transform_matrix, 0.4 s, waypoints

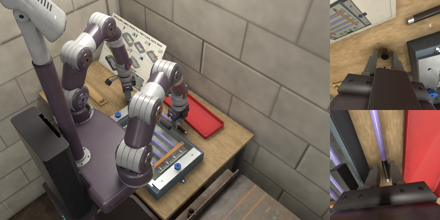R 442 -21 27, 0 0 -100, 100 1 0, 30. L 378 281 37, 0 0 -100, -49 -87 0, 39. Base. Camera -268 -698 1241, 45 48 -75, 73 -68 -1
right matrix: -0.014 1.000 -0.004 0.442 1.000 0.014 0.003 -0.021 0.003 -0.004 -1.000 0.027; gripper: 0.030
left matrix: 0.871 -0.491 -0.001 0.378 -0.491 -0.871 -0.002 0.281 0.000 0.003 -1.000 0.037; gripper: 0.039
base: 0.000 0.000 0.000

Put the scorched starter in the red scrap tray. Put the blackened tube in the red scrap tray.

right matrix: -0.015 1.000 0.000 0.441 1.000 0.015 0.005 -0.021 0.005 0.000 -1.000 0.009
left matrix: 0.871 -0.491 0.003 0.377 -0.491 -0.871 -0.001 0.280 0.003 0.000 -1.000 0.022
